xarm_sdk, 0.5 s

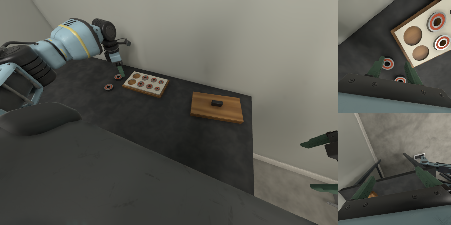R 395 -329 909, -1 0 -100, -100 0 1, 110. L 595 497 837, 0 0 -100, -67 -74 0, 56. Base. Head 23 57. Camera 192 27 1257, 50 21 -84, 39 -92 0
right.set_servo_cartesian([395.4, -328.7, 909.2, 179.2, -0.1, -90.1])
right.set_gripper_position(850)
left.set_servo_cartesian([595.0, 496.9, 837.3, 180.0, 0.3, -42.4])
left.set_gripper_position(431)
base.move(0.0, 0.0, 0.0)
head.move(22.9, 57.2)

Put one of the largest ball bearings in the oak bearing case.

right.set_servo_cartesian([395.4, -328.7, 909.1, 179.1, -0.1, -90.1])
left.set_servo_cartesian([586.4, 530.8, 830.0, 180.0, 0.2, -42.4])
left.set_gripper_position(455)
base.move(-0.2, 0.0, 0.0)
